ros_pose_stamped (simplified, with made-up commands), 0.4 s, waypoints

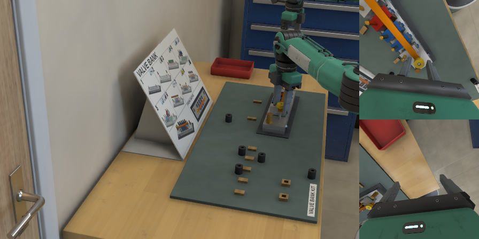R 704 -51 151, 0 0 -100, 0 -100 0, 110. L 520 399 96, 1 0 -100, -88 48 -1, 40. Base. Camera -92 1880 837, 50 -74 -46, -82 -57 2
right_pose: {position: {x: 0.7035, y: -0.0508, z: 0.1513}, orientation: {x: 1.000, y: 0.000, z: -0.001, w: 0.001}}
right_gripper: {position: 0.1100}
left_pose: {position: {x: 0.5201, y: 0.3993, z: 0.0961}, orientation: {x: -0.512, y: 0.859, z: -0.001, w: 0.003}}
left_gripper: {position: 0.0401}
base: {forward: 0.0000, left: 0.0000, turn_left: 0.000}

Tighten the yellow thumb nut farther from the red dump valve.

right_pose: {position: {x: 0.7037, y: -0.0509, z: 0.1512}, orientation: {x: 1.000, y: 0.000, z: -0.001, w: 0.001}}
left_pose: {position: {x: 0.5203, y: 0.3998, z: 0.0955}, orientation: {x: -0.512, y: 0.859, z: -0.001, w: 0.003}}
left_gripper: {position: 0.0001}
